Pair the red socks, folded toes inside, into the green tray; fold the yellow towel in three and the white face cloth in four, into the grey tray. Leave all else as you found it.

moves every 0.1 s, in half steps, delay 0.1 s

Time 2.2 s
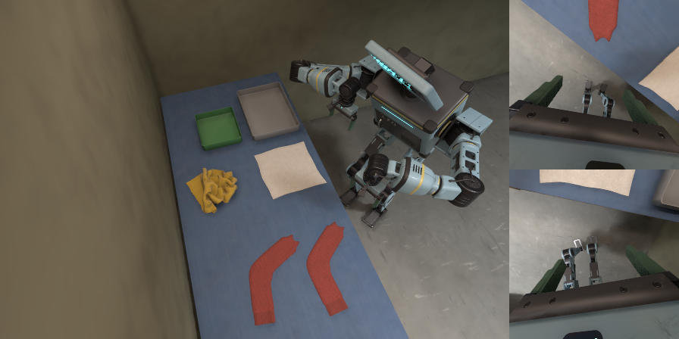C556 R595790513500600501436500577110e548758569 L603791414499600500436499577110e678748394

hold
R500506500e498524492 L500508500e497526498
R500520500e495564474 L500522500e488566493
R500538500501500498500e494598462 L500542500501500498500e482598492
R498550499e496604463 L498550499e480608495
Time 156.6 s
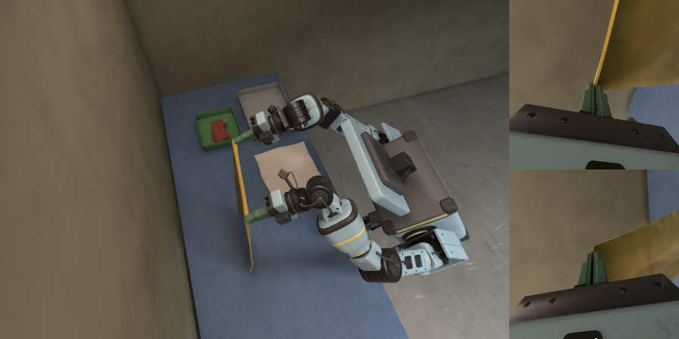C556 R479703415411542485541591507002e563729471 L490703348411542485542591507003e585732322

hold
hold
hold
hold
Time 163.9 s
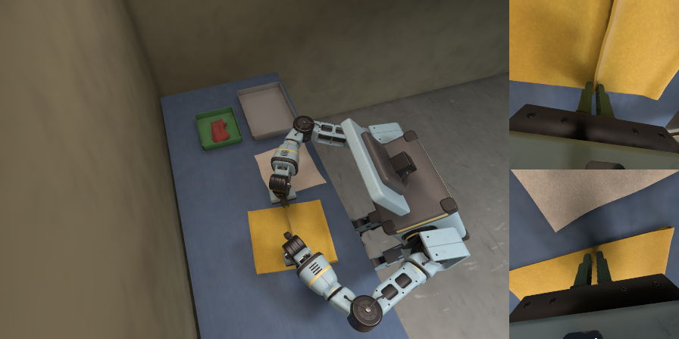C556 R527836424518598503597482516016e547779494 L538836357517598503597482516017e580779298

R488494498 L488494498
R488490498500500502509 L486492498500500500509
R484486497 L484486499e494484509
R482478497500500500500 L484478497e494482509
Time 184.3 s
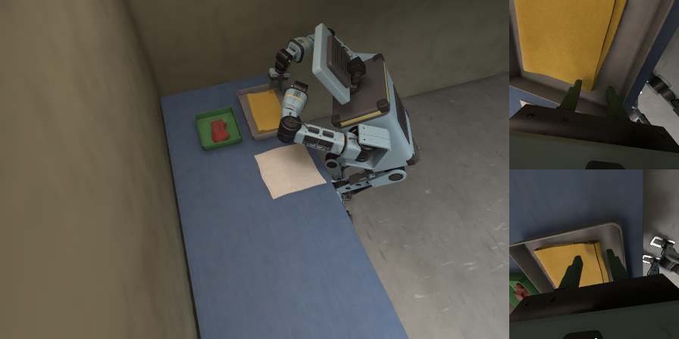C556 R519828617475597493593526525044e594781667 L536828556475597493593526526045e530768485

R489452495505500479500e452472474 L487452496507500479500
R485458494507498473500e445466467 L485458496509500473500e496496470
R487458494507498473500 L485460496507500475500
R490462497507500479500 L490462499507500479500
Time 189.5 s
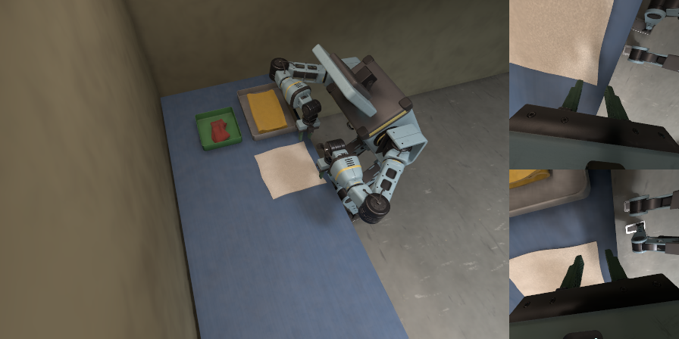C556 R557832522494600498595506531040e524772590 L577830462494600498595506531041e607778391

R502550501 L502548501
R498534499499500502486 L498534499500500500486
R492518497499500504500 L494520498499500502500
R487506495499500504474 L489506496499500504483
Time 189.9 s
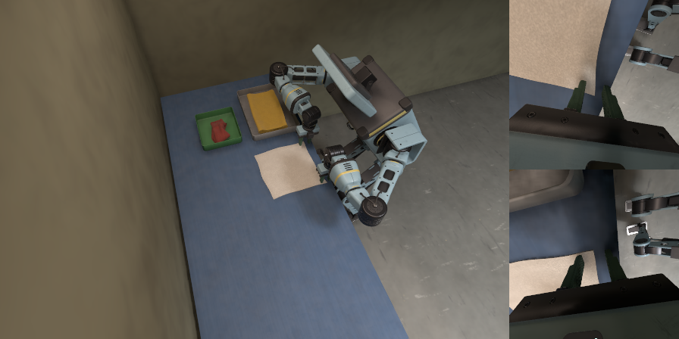C556 R557841522493600498595507531026e523778589 L577839462493600497595507531027e607784391

R485504494499500504500 L487506495498500506500
R484504496498500506492 L487506495499500504493
R482504496499500504493 L483506494499500502493
R482506496 L481508493
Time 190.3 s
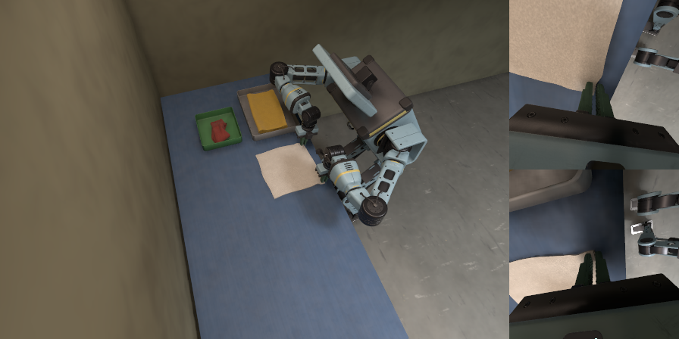C556 R555841521490599496594511531007e523778590 L574839462490599497594511531008e607784391

R486504497
L494506498
R496504499
hold
hold
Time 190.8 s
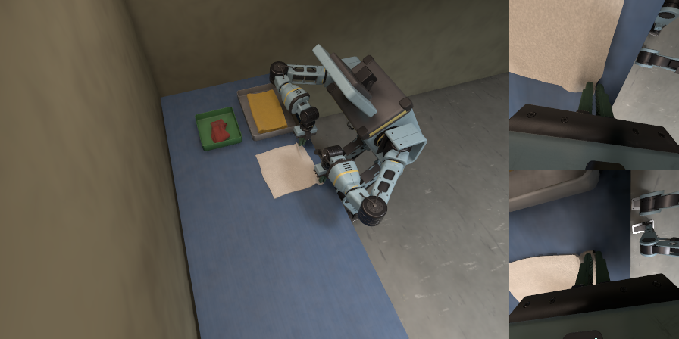C556 R553841520490599496594511531007e523778590 L573839461490599497594510531008e607784391

hold
R484476496501500496500 L484478492501500498500
R471448491502500494500 L469452486502500494500
R460436487503500492495 L459438485503500492495
R454436485503500492500 L452438485503500492500
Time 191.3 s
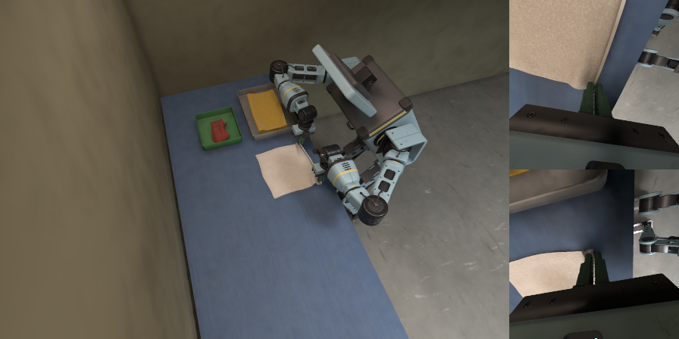C556 R549834519493600497595508531005e523774592 L569833460493600498595508531005e606780392

R447440482503500492500e504470501 L444444479503500492500e486468510
R439448480503500492500e504474495 L438452477503500492500e483474511
R434460478503500492500e502484490 L432460475503502492500e477480515
R430468476503500492500 L429470474503502492500
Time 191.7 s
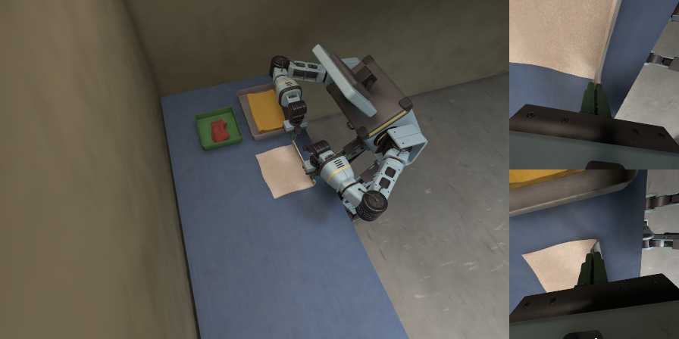C556 R537822515498600499595502531002e524769591 L557821456498600500595502531003e602774394

R428480476503502491500 L427482473503500492500
R426488475503502492500 L425492472503500492500
R426502475503500492500 L425504472503500492500
R426512475503500492500 L426514470501500492500
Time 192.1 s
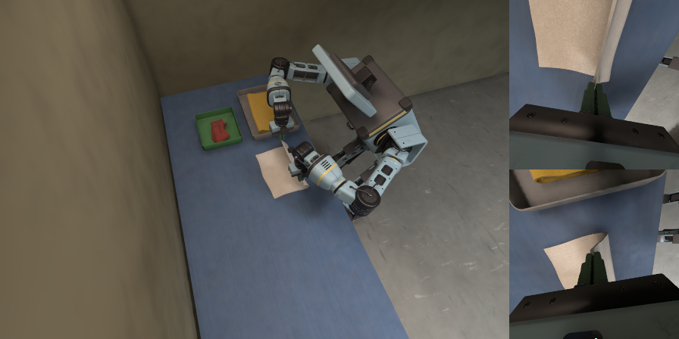C556 R523818510504600501595496531002e524769587 L542818451504600502595496531003e597774398

R427524477503500492500 L428526471501500492500e460508534
R430534476503500492500 L431536472500500494500e462512535
R437546479503502492500 L436546476502500494500e463518536
R445552482502502494500 L446554478503500492500e463522537
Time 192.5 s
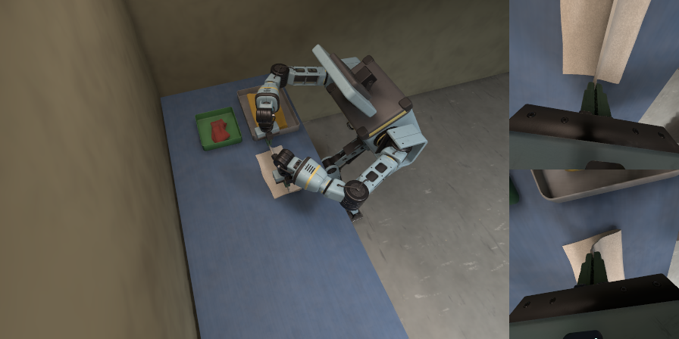C556 R507823505510599503595489531002e523773578 L527822445510599504595489530003e588776406

R458550487502500494500 L459550483502500494500
R469544491 L470546489500500496500
R477540494503500497500 L477542492499500497500
R481536495503500497534 L482538491500500496534
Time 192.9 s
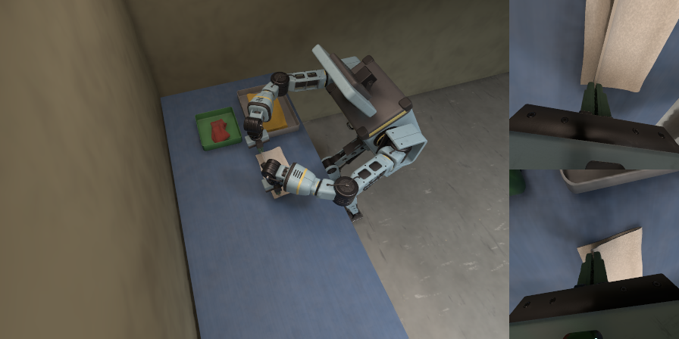C556 R497833502515599505594484530002e524779568 L516834442515599505594484530003e581782414

R489522496 L488522493
R493506495 L492504497
R497496497 L494496498
R494494498 L494492498
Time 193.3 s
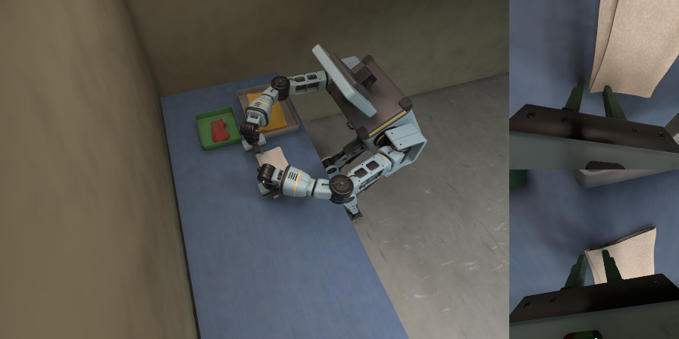C556 R495837501516598506594483530036e525781565 L514837441517598505594482530037e579783417

R489488496 L488488498
R483478494 L482478496
R483460494 L482460496
R487450495500502500500 L485448494
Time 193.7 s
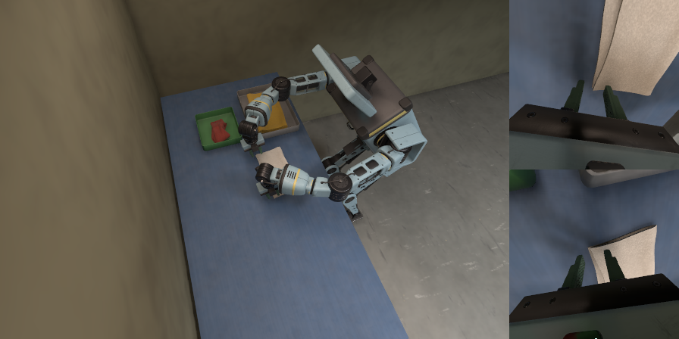C556 R492834500516598506594483530036e526778561 L511834440517598505594482530037e577781420

R494458498500516500500 L492458497499500502500
R498474499500528500500 L498476499499500502500
R499482502499534502500 L500482500499500502500
R500484500501536503500 L501482498499500502500
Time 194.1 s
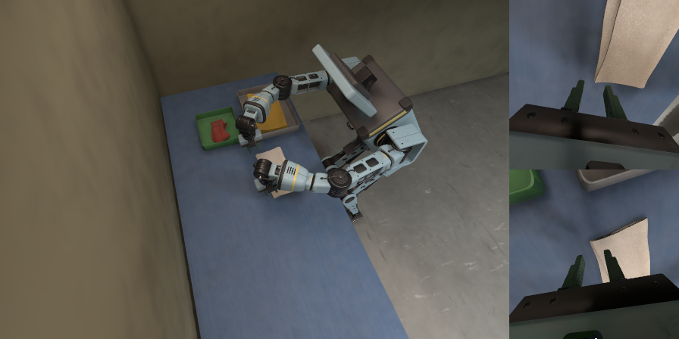C556 R491826500517599503597483517036e526775562 L510826440516599505594483530037e577778421

R504484501502538501500 L506482496499500504500
R506484502502536501511 L512482496e513484481
R509488503501536503500 L515482495499500502500
R511492504499536502500 L517484494499500504500
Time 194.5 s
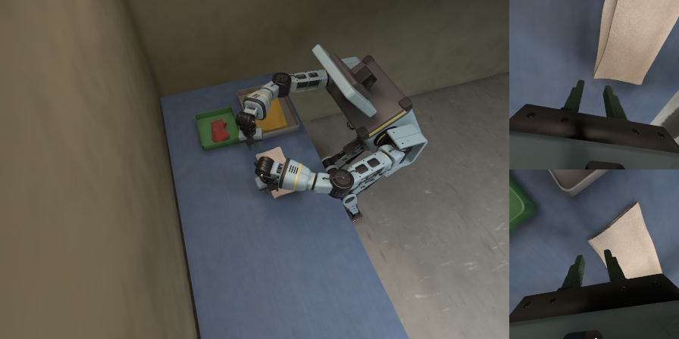C556 R491823500516599500598484493043e525774564 L511822439514599504594485530037e578776418

R511494506500536500500 L519486494499500504500
R509494505500536500500e496488522 L520488492499500504500
R511496504501534503500 L521488491499500504500
R513496505501536503500 L523488489499498504500
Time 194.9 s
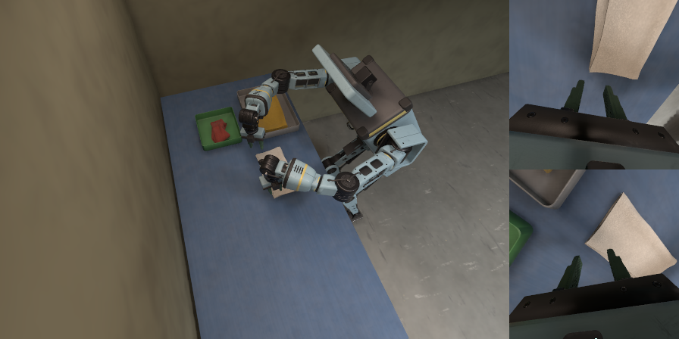C556 R494821501514599496592486463047e524771571 L515819437511599503595489530037e584773411

R514500507502536501500 L527488491499498504500
R514496507500536500500 L527486491500500504500
R516496508500536500500 L528486489500500504500
R516496508501536503500 L528486489499500504500
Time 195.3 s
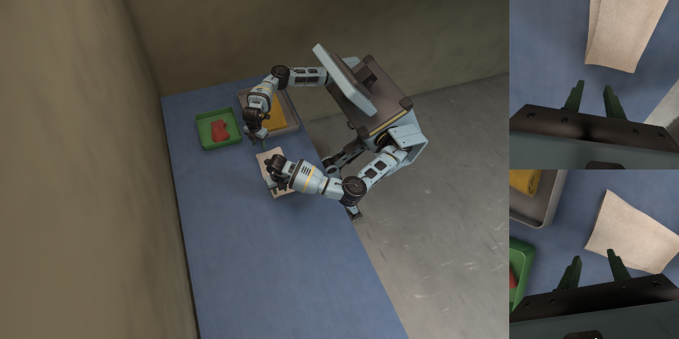C556 R497821503512599494581487443047e524771575 L520816435508600503595492531037e588772407

R517498506501536503500 L528488489499500504500
R515498506500536500500 L529488490499500504500
R515498506500534500500 L530486488499500504500
R516498508502534501500 L528486489499500504500
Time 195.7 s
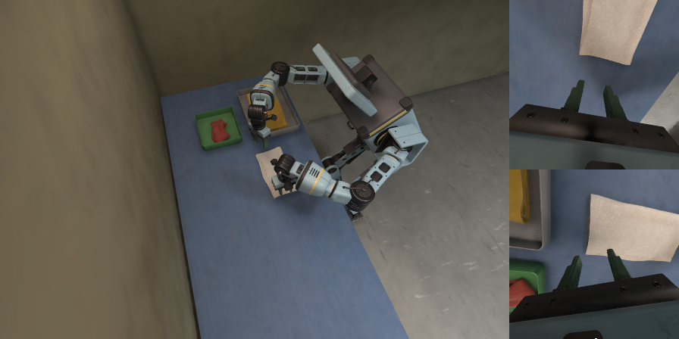C556 R501820504508599491560488421047e523770582 L527813432504600501595496531037e596772400

R516498508501536503500 L528486489499500504500
R515496506499536502500 L528486489499500504500
R513496505500530500500 L525488490
R511498504502524501500 L520492492499498502500
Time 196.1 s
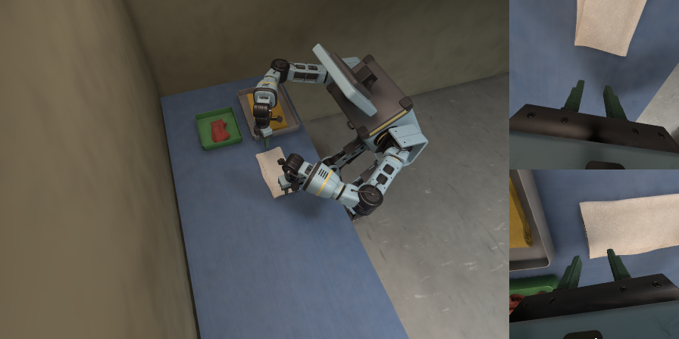C556 R504819505504599490541489409047e524769585 L532810430501600500595499531037e600771396

R505500504502514501500 L510496495
hold
hold
hold
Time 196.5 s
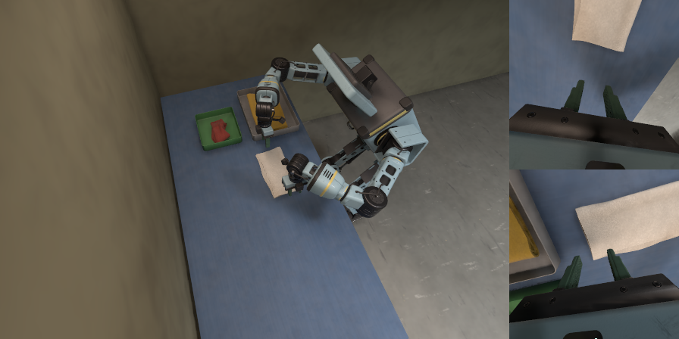C556 R505819506503599490530490405047e524768586 L535809429500600500595500532037e603771395

R503530499
R503558499500498500500
R502572501e497526503
R499566502500498500500
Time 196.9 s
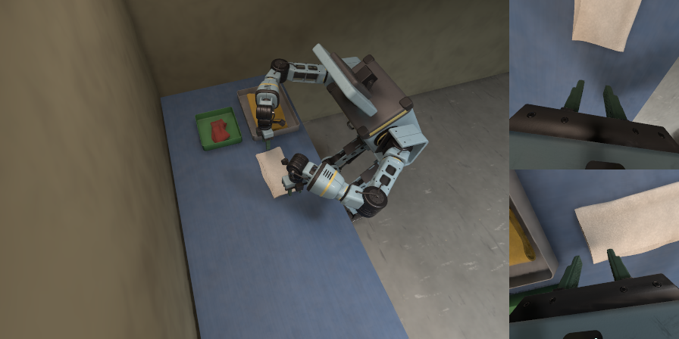C556 R506825506503599490531490405047e523771586 L535809429500600500595500532037e603771395

R500556500
R500544500
R500536500
R500526500498500499488
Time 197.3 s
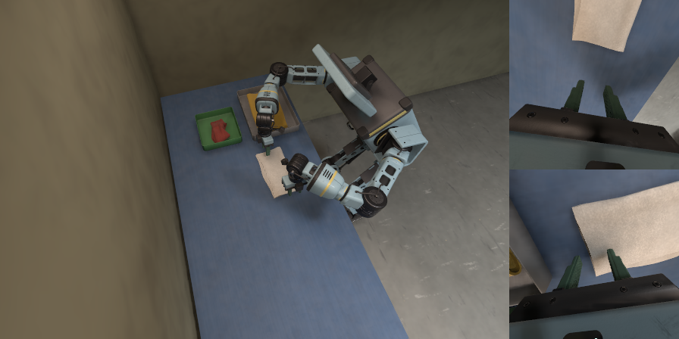C556 R506838506503599491532490406047e523776586 L535809429500600500595500532037e603771395

R502516494496500499500
R503504491494500500479
R504502489492500497500
R504502489491500497490
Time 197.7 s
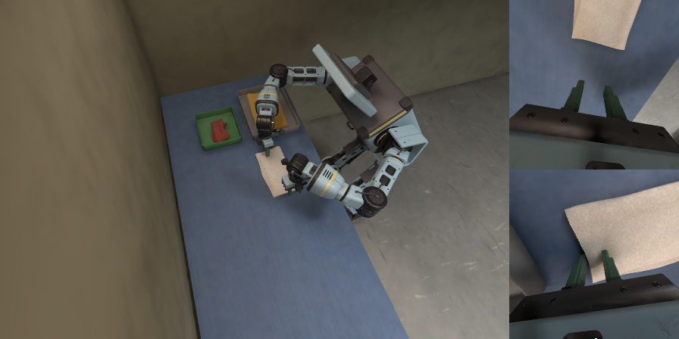C556 R506841505504599487532486406024e523779587 L535809429500600500595500532037e603771395

R505502487489500496490
R505504487489500496493
R505504487492500497493
R505504487496500499494
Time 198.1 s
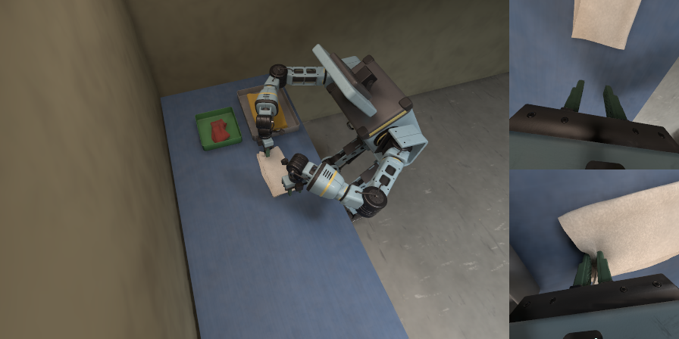C556 R507841502506598480531479407011e523780588 L535809429500600500595500532037e603771395

R503502491500500500494
R501502496500500500495
R501502498500498500495
R501502498500498500495
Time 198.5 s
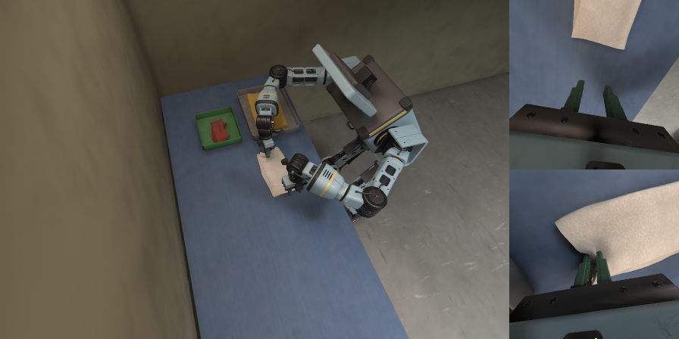C556 R507841501507597478531477408010e523781587 L535809429500600500595500532037e603771395

hold
hold
R507470488503502499500
R512438474
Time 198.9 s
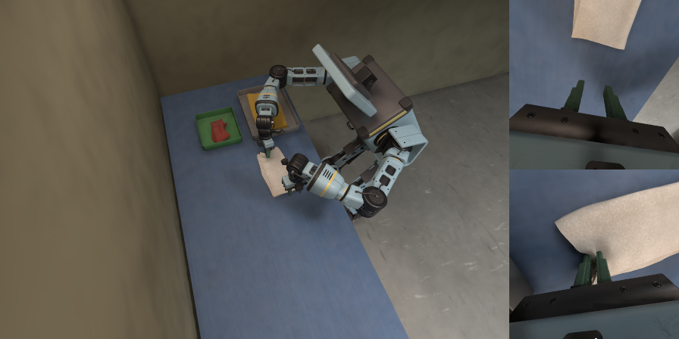C556 R508839500507597479531478408010e523780586 L535809429500600500595500532037e603771395

R511412470502502501500
R509404476502502501500
R507398488504502501500
R503398497
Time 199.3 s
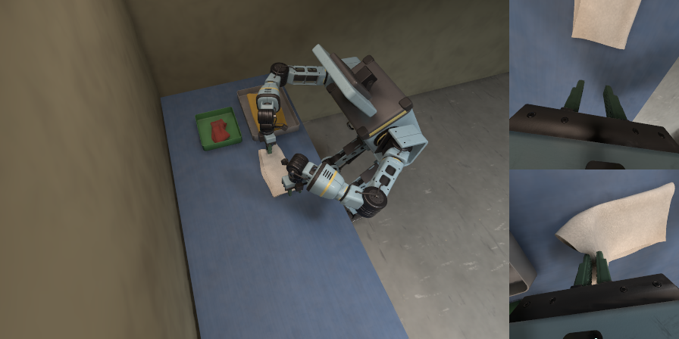C556 R510821495506598480530479407010e523773582 L535809429500600500595500532037e603771395

R500398506504502501500e512440492
R498398510
R498398510502502501500
R497398509503502499500
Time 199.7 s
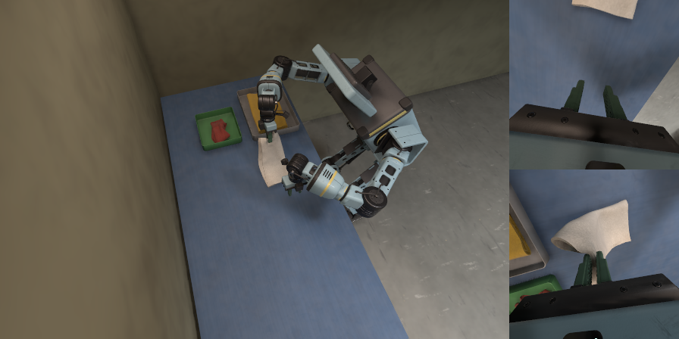C556 R509799496505598482529481406010e525761580 L535809429500600500595500532037e603771395

R496396511504502500500
R498398512504502501500
R498400516504502501500
R499402525504502501500
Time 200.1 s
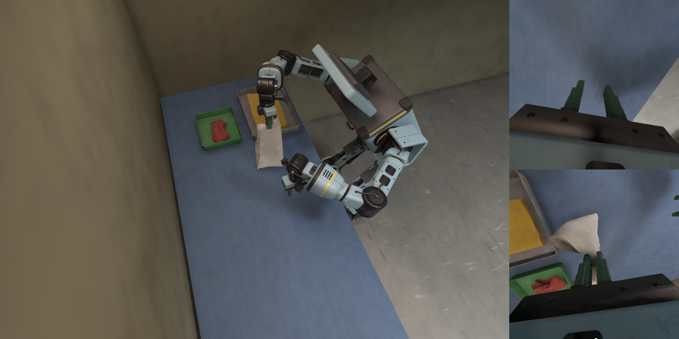C556 R508775499504599485527484405010e530748575 L535809429500600500595500532037e603771395

R499410542504502501500
R501422562
R502444582502502501500
R503466595
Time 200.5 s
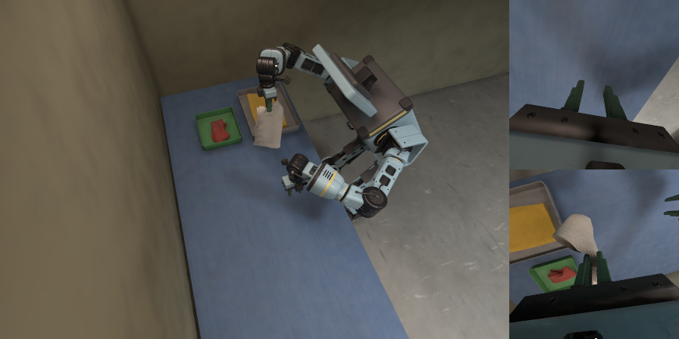C556 R509758511503599486526486404010e534740581 L535809429500600500595500532037e603771395

R503486601
R504498604e506508594
R505506602
R505508602
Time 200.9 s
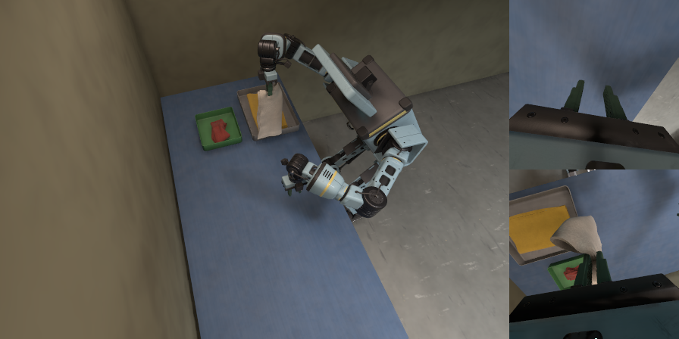C556 R510756531503599486525486404010e534741596 L535809429500600500595500532037e603771395

R504506604
R505506602
R506506588500500500500e526512574
R505504568e528502557
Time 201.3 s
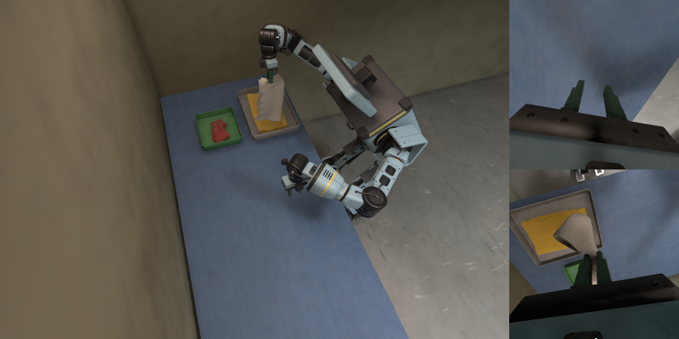C556 R511758554503599486525486404010e539747619 L535809429500600500595500532037e603771395

R503502539
hold
R500500500
hold
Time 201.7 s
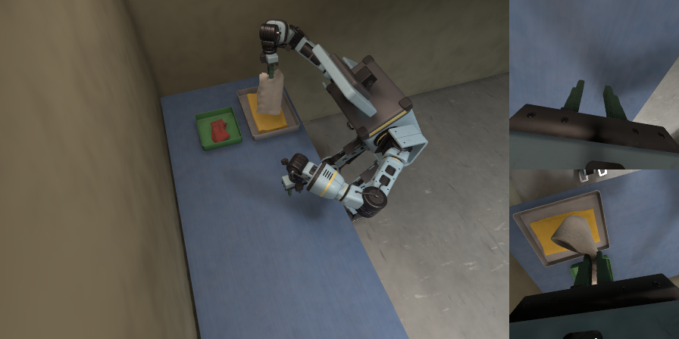C556 R512758559504599486525486404010e541747623 L535809429500600500595500532037e603771395

hold
hold
hold
hold
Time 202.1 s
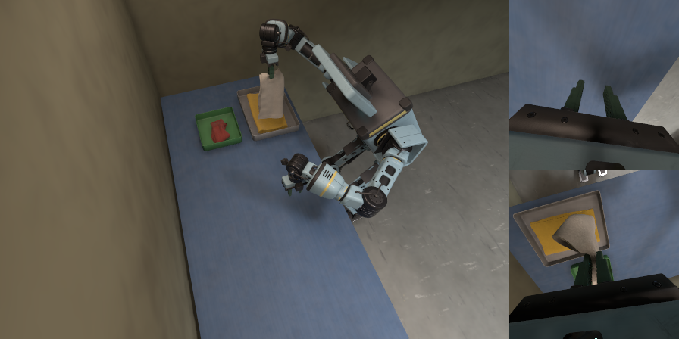C556 R512758559504599486525486404010e541747623 L535809429500600500595500532037e603771395

hold
hold
hold
hold
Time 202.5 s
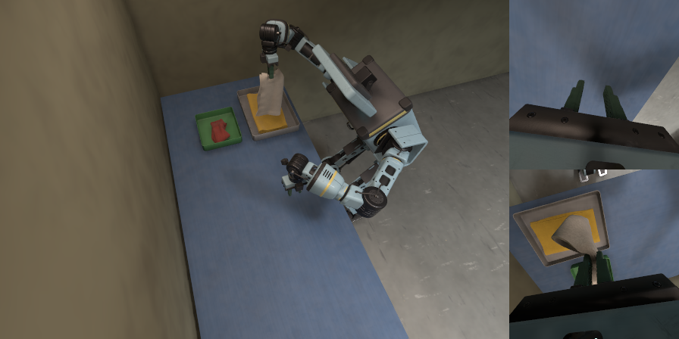C556 R512758559504599486525486404010e541747623 L535809429500600500595500532037e603771395

hold
hold
hold
hold
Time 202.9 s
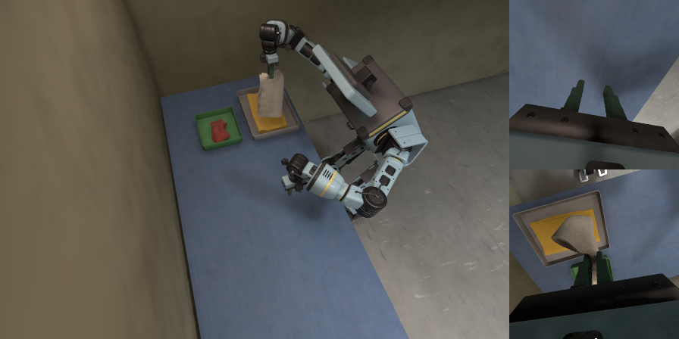C556 R512758559504599486525486404010e541747623 L535809429500600500595500532037e603771395

hold
hold
hold
hold
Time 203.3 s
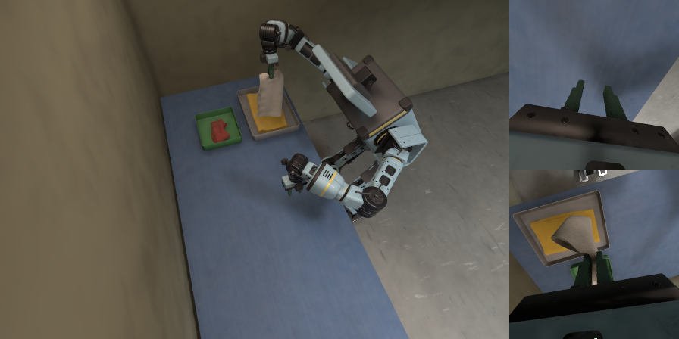C556 R512758559504599486525486404010e541747623 L535809429500600500595500532037e603771395

hold
hold
hold
hold
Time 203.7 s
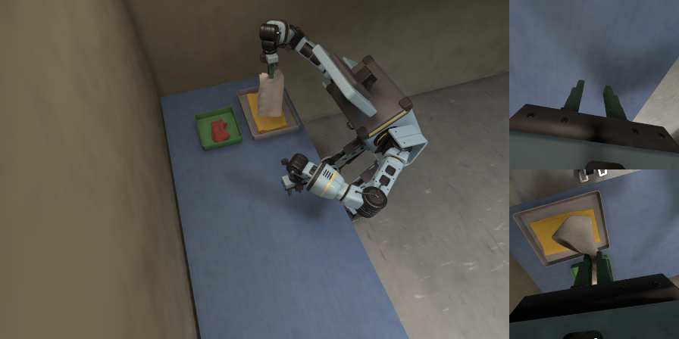C556 R512758559504599486525486404010e541747623 L535809429500600500595500532037e603771395

hold
hold
hold
hold
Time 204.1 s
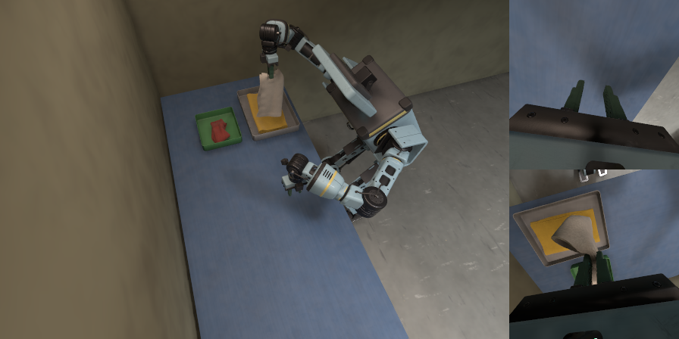C556 R512758559504599486525486404010e541747623 L535809429500600500595500532037e603771395

hold
hold
hold
hold
R496530511498498499500
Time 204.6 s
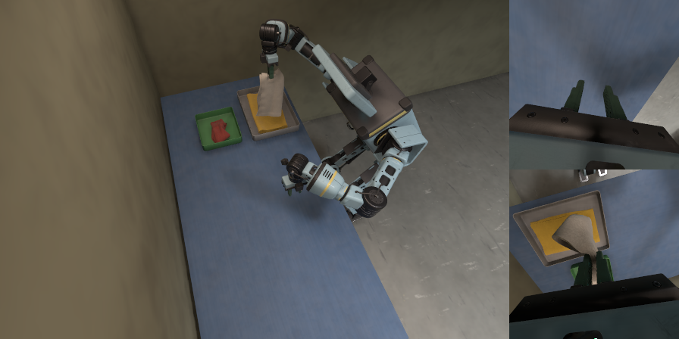C556 R512758559504599486525486404010e541747623 L535809429500600500595500532037e603771395

R494558523496496499500
R488566538496496499500
R484556549496496499500
R482544560
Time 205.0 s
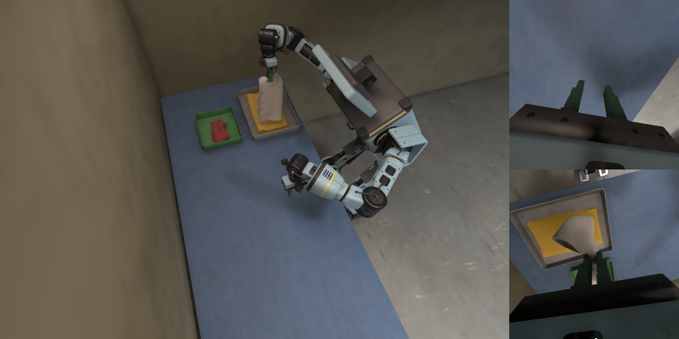C556 R510769565505599484528484405010e543756631 L535809429500600500595500532037e603771395

R480532565
R478532566502500501500e524524539
R478538566506500502500e524520534
R478546566509500503500
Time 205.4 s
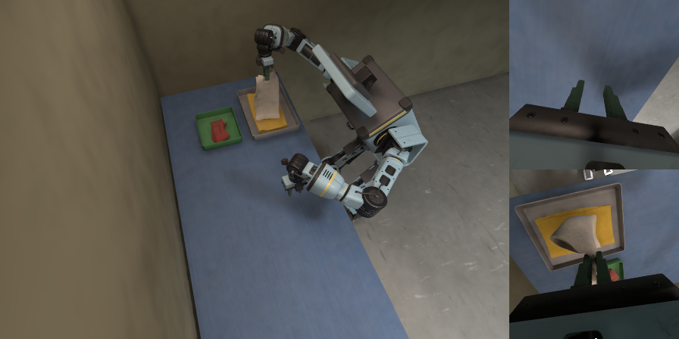C556 R507776577505599484529483406010e547760638 L535809429500600500595500532037e603771395

R478552564509500503500
R480558559509500503500
R482564553511500504500
R484566549511500504500
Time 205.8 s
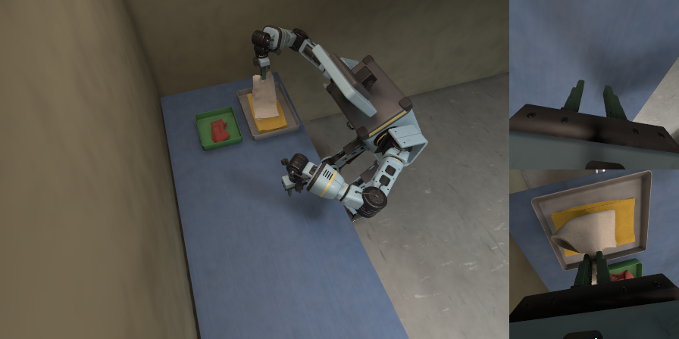C556 R502789592503600491529490405010e552768645 L535809429500600500595500532037e603771395

R485568546511500504500
R487564542509502503500
R489554534509502503500
R492532521506500502500
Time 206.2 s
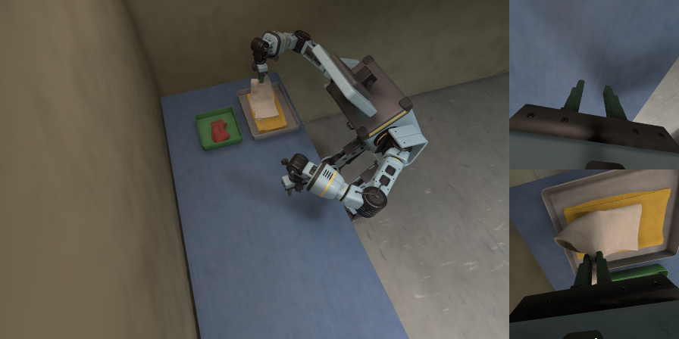C556 R499803602500600498529498404010e556773649 L535809429500600500595500532037e603771395

hold
hold
hold
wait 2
R501502496
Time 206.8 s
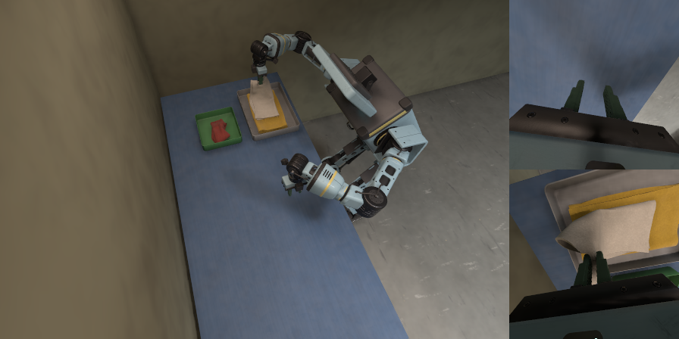C556 R499806604500600500529500404010e556773650 L535809429500600500595500532037e603771395

R503518480504500501500
R506536462508502503500
R510540444510502502500e479494482
R511536436511502504500
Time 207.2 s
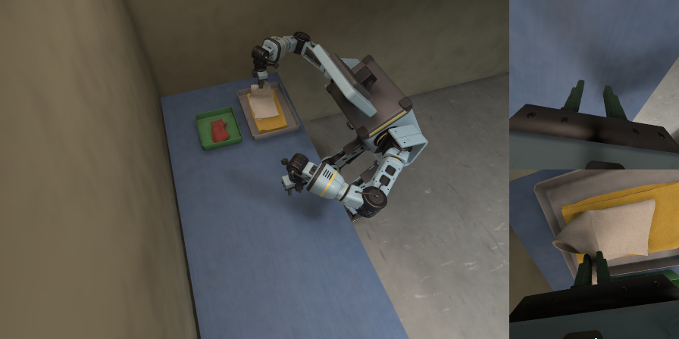C556 R500811598499600504528504404010e555774649 L535809429500600500595500532037e603771395

R512536432513502505500
R514542433512502502500
R512544438511502504500
R510544444509502503500
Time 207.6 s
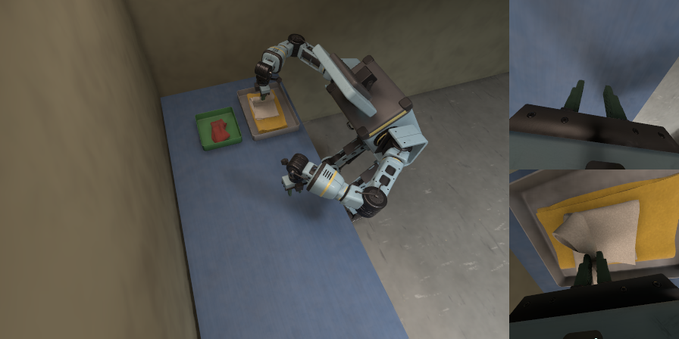C556 R502819584497599513527513405010e548773642 L535809429500600500595500532037e603771395

R508540454508502503500
R507534464506500502500
R505530470504500501500e482500474
R503530474504500501534e485498477
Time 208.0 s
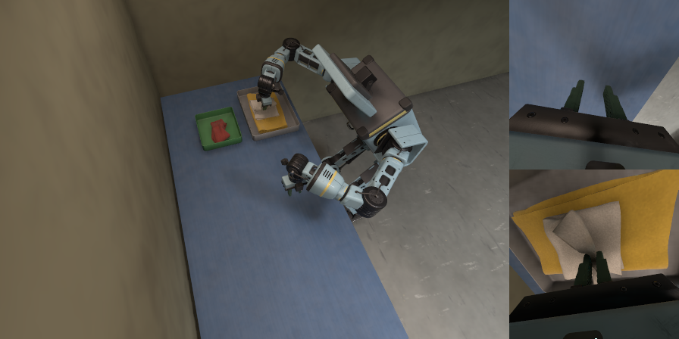C556 R504828574495598519526519405010e540774633 L535809429500600500595500532037e603771395

R502518482
R503504491
R503496491
R505498487
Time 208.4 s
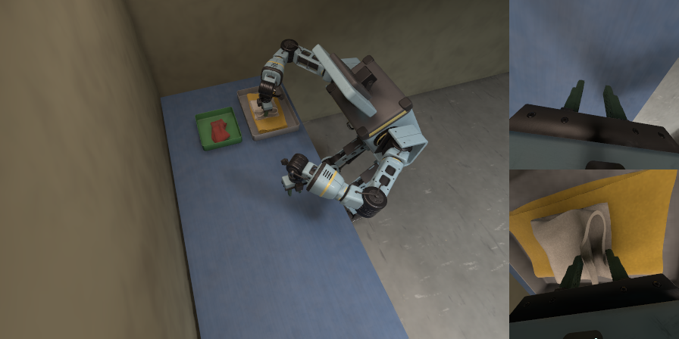C556 R505830571494598520526521406044e538773631 L535809429500600500595500532037e603771395

R505496481
R506494479
R506486479
R505478481
